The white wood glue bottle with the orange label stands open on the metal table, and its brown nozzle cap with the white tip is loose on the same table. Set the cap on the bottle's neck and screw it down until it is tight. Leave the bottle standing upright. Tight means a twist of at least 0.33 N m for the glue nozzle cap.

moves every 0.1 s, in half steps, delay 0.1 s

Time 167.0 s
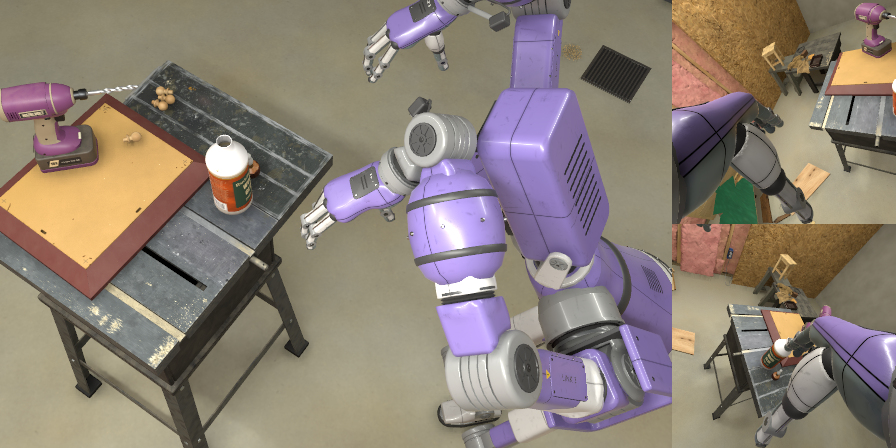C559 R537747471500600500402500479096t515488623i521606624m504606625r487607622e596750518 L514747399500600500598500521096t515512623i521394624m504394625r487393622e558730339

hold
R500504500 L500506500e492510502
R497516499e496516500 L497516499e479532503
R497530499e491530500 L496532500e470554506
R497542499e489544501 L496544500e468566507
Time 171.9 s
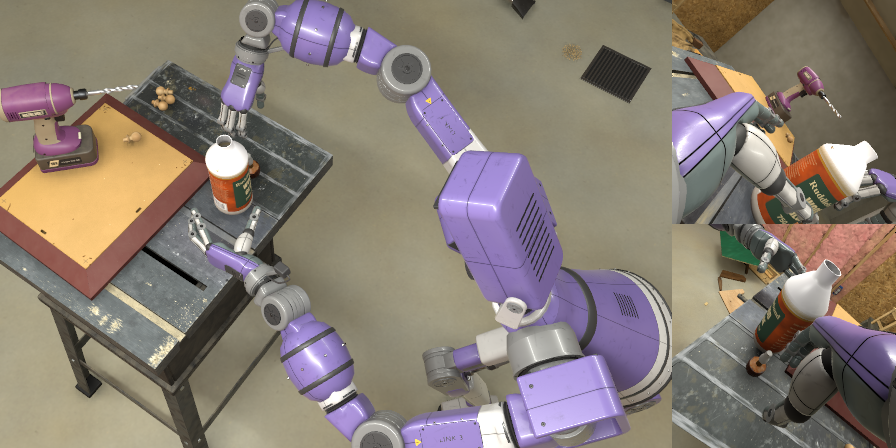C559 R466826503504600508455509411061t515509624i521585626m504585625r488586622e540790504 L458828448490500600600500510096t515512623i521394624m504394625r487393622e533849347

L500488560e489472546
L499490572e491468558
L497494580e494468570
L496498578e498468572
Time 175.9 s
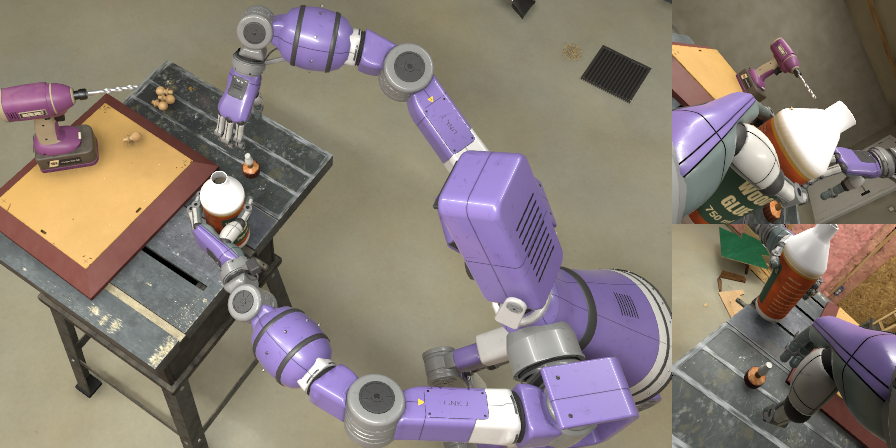C559 R465828496504600508455509411061t515509624i521585626m504585625r488586622e541789504 L458821452520500598598499480068t515497625i520415625m503415625r487414621e527815350

R495508458
R497504475
hold
hold
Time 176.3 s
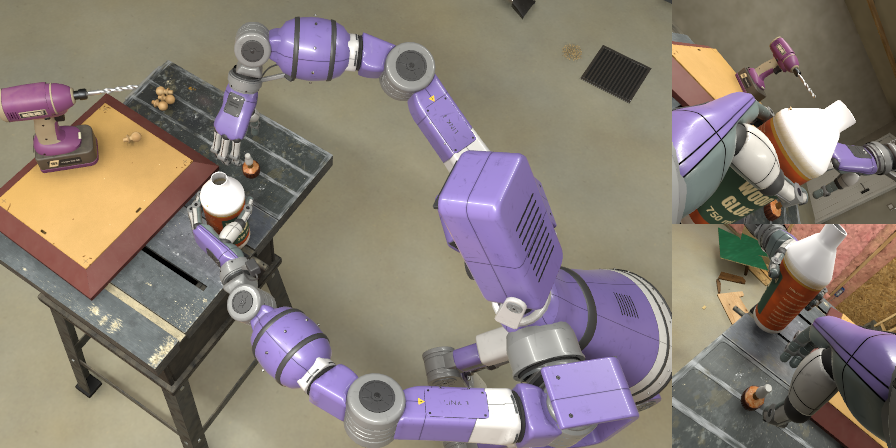C559 R464829488504600508455509411061t515509624i521585626m504585625r488586622e541788504 L458821452520500598598499480068t515497625i520415625m503415625r487414621e527815350

hold
R504522503t500501500r500496500
R504546505t500512500i500494500m500497500
R505568506499498498500t500503500i500498500m500498500r500498500
R505578506t500508500i500496500m500497500r500499500
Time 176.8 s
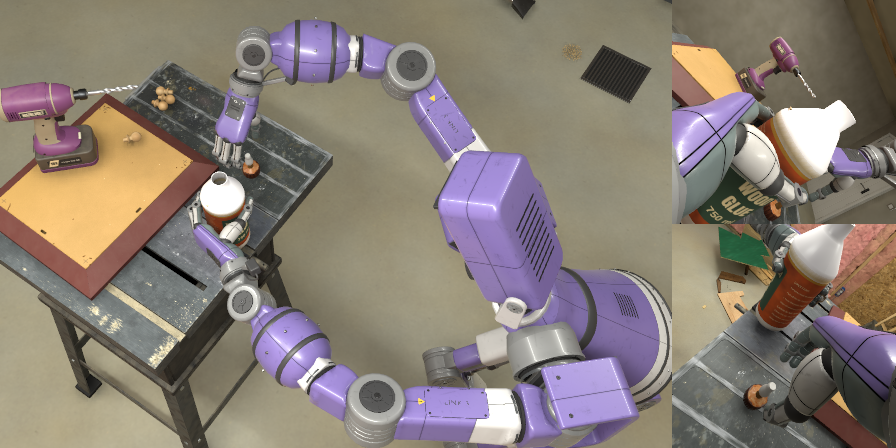C559 R464834489504600508455509411058t515511625i521584626m504585625r488583622e542790506 L458821452520500598598500480068t515497625i520415625m503415625r487414621e527815350

R505574506t500497500i500500499m500498500 Lt501459497m501516497r500510499
R504564505
R502544504i500501500
R501528502
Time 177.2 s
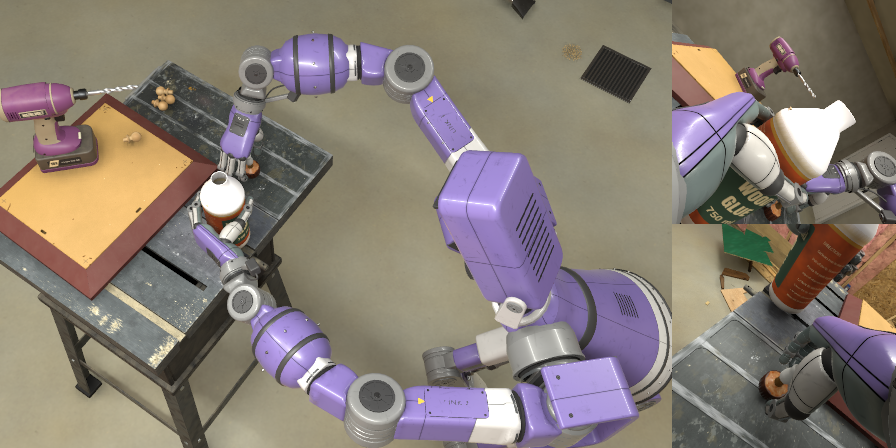C559 R465848490505600508456509411052t515514625i521581625m504582625r488582622e543796509 L458821452520500598598499480068t515498625i520415625m503415625r487414621e527815350

hold
R502504499
hold
hold
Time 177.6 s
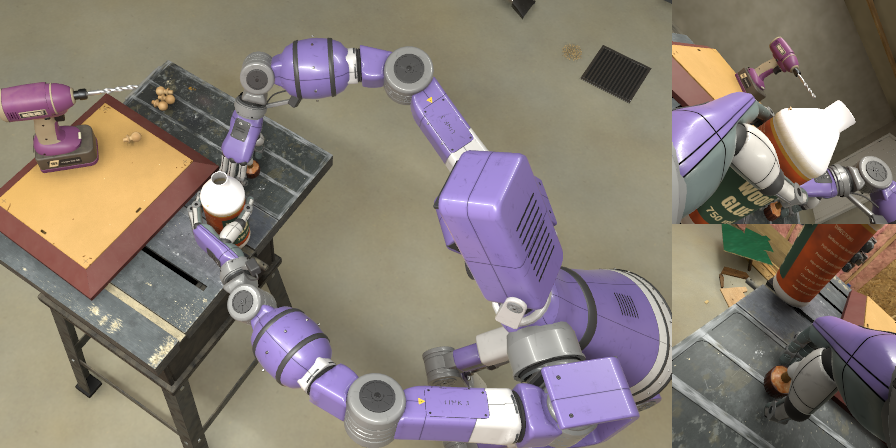C559 R465852490505600507456509411053t515513625i521581625m504581625r488582622e543798509 L458821452520500598598500480068t515498625i520415625m503415625r486414621e527815350

R503502501t500506500i500494500m500495500r500494500
R503500501t500511500i500489500m500489500r500489500
R501500502t500512500i500488500m500488500r500488500
R500500500500500500500t500507500m500493500 Lt500459497i501528496
R500498500t501511498i500494499m500497499r500494500
